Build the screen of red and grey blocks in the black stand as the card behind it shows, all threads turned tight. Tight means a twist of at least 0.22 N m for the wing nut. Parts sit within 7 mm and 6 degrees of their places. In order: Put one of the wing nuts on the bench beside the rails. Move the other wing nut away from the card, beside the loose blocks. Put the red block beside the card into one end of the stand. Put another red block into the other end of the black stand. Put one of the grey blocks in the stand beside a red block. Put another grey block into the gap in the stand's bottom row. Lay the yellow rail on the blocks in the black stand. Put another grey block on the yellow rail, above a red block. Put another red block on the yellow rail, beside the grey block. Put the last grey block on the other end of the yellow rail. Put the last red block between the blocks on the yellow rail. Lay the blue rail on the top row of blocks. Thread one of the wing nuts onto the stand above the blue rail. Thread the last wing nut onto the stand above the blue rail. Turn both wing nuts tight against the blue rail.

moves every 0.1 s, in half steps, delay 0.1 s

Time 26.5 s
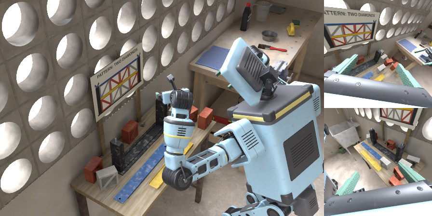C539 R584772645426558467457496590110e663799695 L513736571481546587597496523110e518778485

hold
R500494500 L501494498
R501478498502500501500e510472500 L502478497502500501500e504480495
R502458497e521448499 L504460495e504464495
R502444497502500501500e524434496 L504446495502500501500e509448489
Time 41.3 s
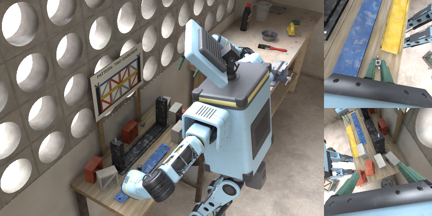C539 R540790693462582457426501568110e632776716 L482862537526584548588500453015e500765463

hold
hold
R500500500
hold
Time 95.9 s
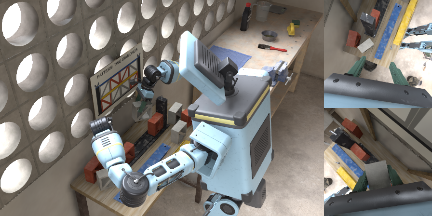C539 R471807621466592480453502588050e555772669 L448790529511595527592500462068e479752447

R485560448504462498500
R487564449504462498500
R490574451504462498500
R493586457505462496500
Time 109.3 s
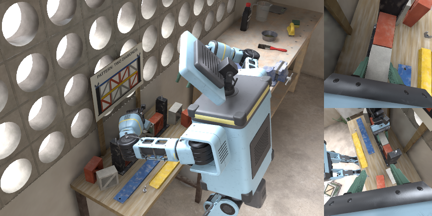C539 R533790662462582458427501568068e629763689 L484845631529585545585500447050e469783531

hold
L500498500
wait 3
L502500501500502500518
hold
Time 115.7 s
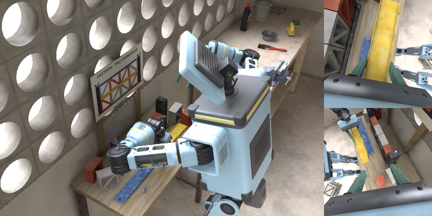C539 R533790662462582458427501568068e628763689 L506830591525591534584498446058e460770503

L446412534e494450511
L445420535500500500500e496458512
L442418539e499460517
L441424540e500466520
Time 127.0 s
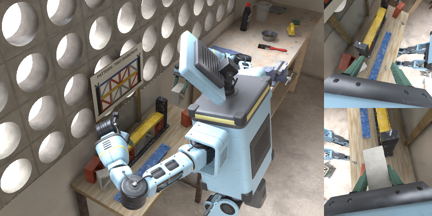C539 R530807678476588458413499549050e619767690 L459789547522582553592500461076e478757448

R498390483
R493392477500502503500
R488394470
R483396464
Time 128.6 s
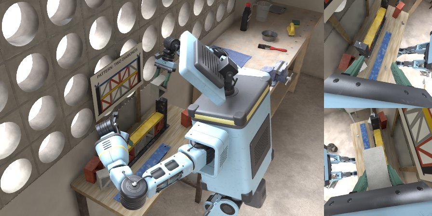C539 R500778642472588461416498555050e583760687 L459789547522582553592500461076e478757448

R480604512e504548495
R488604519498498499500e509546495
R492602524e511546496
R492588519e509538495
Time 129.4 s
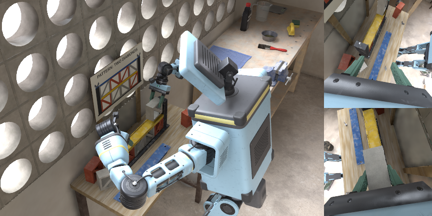C539 R495818647475587459416501554050e584778684 L459789547522582553592500461076e478756448

hold
R500498500
hold
R500496500499500502500
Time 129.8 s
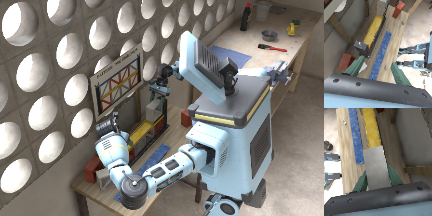C539 R495819647475587459416501554050e584778684 L459789547522582553592500461076e478756448

hold
hold
hold
R501504498
R503510500
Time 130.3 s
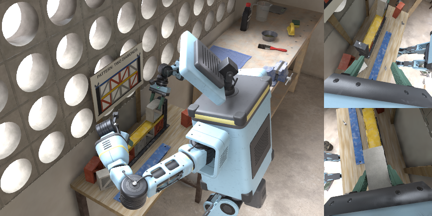C539 R495819647474587458416501554050e584778684 L459789547522582553592500461076e478756448

R503512502
R504508505
R505504509
R507500513
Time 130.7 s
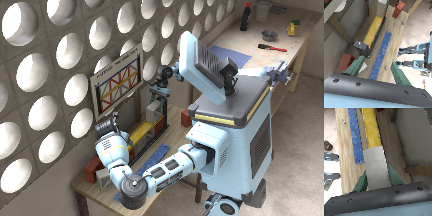C539 R495822648474587458416501554050e585780684 L459789547522582553592500461076e478756448

R509498512
R507498511
R505498506
hold
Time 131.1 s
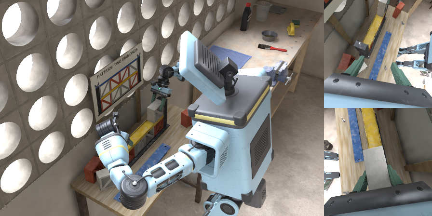C539 R497822650474587458416501554050e587779685 L459789547522582553592500461076e478756448

hold
R500498500
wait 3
R500500500500500500518
hold
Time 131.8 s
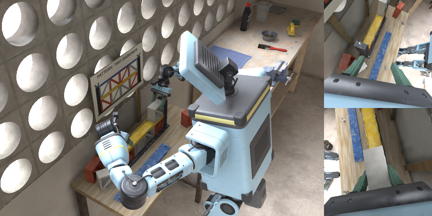C539 R497822650474587458416501554052e587779685 L459789547522582553592500461076e478756448

hold
hold
hold
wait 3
R507476511
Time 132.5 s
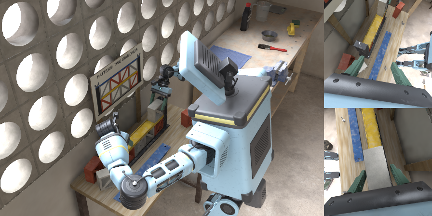C539 R497822650474587458416501554068e587780685 L459789547522582553592500461076e478756448

R517452524
R526436535499502502500
R534436541499504502500
R553444549499508504500
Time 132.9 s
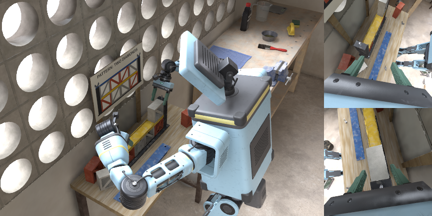C539 R501812656473587458416501555068e593774687 L459789547522582553592500461076e478756448

R572460554497512508503
R587488550495512506500
R596512542498512503500
R596536529499512502500
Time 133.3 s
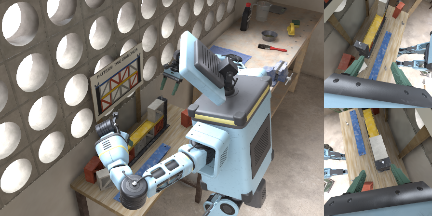C539 R517806667466585459421498562071e615771690 L459789547522582553592500461076e478756448

R592550521502512501500
R587564515501510498500
R583572511501510496500
R575582505503510492500
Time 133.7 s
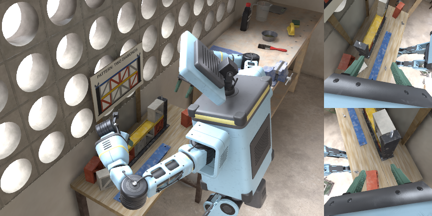C539 R535816671462585462427497568071e633767687 L459789547522582553592500461076e478756448

R566584503505510491500
R547572498505508491500
R527552498503506492500
R513530500502504494500
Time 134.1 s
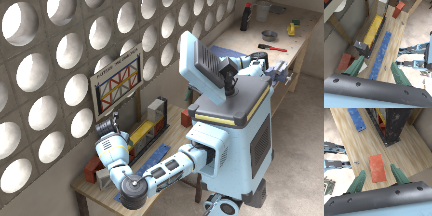C539 R550834671465588468432500573071e643764684 L459789547522582553592500462076e478756448

R504514501
R500504500
hold
hold
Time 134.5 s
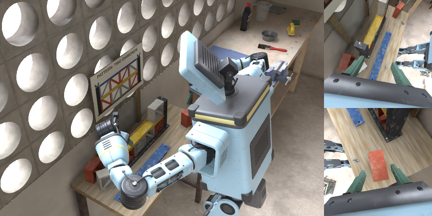C539 R551837671467589469433501574071e643765684 L459789547522582553592500461076e478756448

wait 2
R494516495
R489532489
R485540486
R484538488
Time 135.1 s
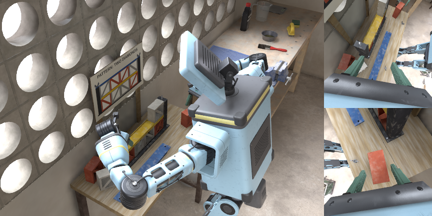C539 R550840670467589469433501574071e641767684 L459789547522582553592500461076e478756448

R487532490
R492524491e485510503
R493520492
R492516494
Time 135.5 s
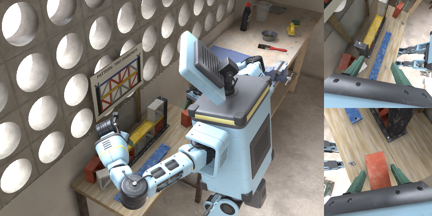C539 R547847668467589469433501574071e637771685 L459789547522582553592500461076e478756448

hold
hold
R500500500
R500500500500500500460
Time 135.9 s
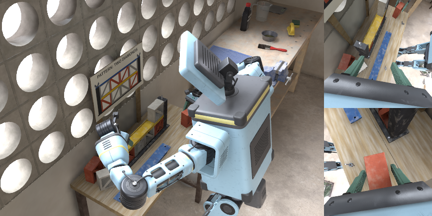C539 R546849667467589469433501574071e636772685 L459789547522582553592500461076e478756448

R500500500500500500460
R500500500500500500460
R500500500500500500460
R500500500500500500490
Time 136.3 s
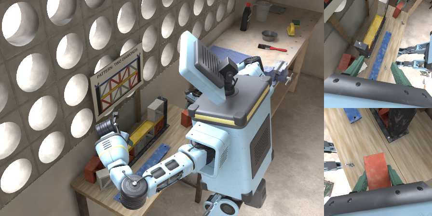C539 R546849667467589469433501574050e636772685 L459789547522582553592500461076e478756448

R500500500500500500490
R500500500500500500490
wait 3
R500474497
R496446489
R483424466500496503500
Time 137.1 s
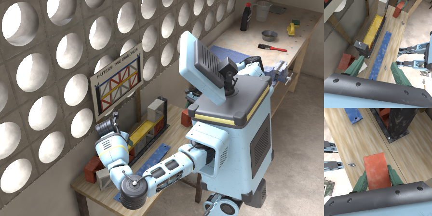C539 R545844666467589469433501574050e637770685 L459789547522582553592500461076e478756448

R474420442499494502500
R466422430499494502500
R460426428502494501500
R454430429500494500500
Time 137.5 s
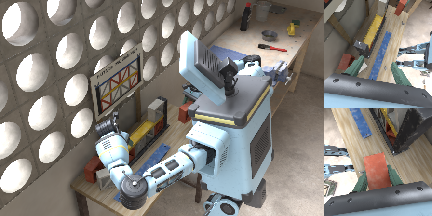C539 R539828652468589468430500571050e631771687 L459789547522582553592500461076e478756448

R450432431499494502500e429512513
R447434431499494502500e419510510
R444436431499494502500e407510506
R442438432499494502500e398508501
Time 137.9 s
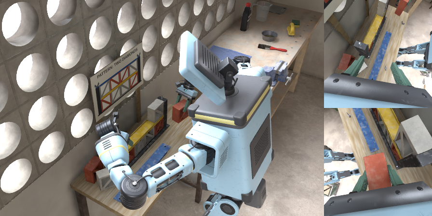C539 R527814637469589466427500568050e613774689 L459788547522582553592500461076e478756448

R439442432500494500500e391504496
R432442434502494501500e387498488
R427446438499494502500e389492480
R423456443499494502500e391488474
